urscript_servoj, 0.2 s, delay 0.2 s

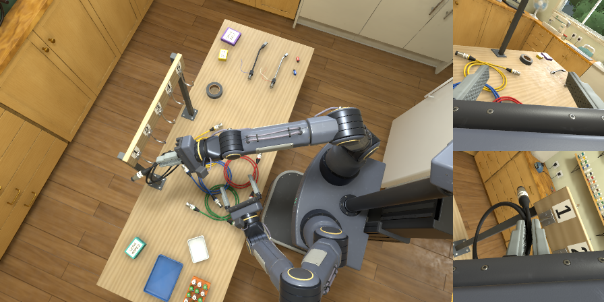R joints -54 47 -31 63 10 12 114, 662 167 412, 82 48 -31, 48 -28 83, 9. L joints 18 24 -1 137 107 65 30, 435 113 197, 65 -75 -7, -67 -62 41, 110. Torso joints 478. Base. Camera 403 282 1222, 11 -26 -96, -93 -37 -1
servoj([-0.9444, 0.8237, -0.5387, 1.1068, 0.1721, 0.2159, 1.9883]) # right
rq_move(235) # right
servoj([0.3172, 0.4240, -0.0197, 2.3841, 1.8692, 1.1279, 0.5245]) # left
rq_move(0) # left
set_torso([0.478])
set_base([0.000, 0.000, 0.0000])

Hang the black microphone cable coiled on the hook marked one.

servoj([-0.8366, 0.8794, -0.4643, 0.9822, 0.1837, 0.2495, 1.9333]) # right
rq_move(255) # right
servoj([0.3176, 0.4237, -0.0198, 2.3847, 1.8684, 1.1287, 0.5242]) # left
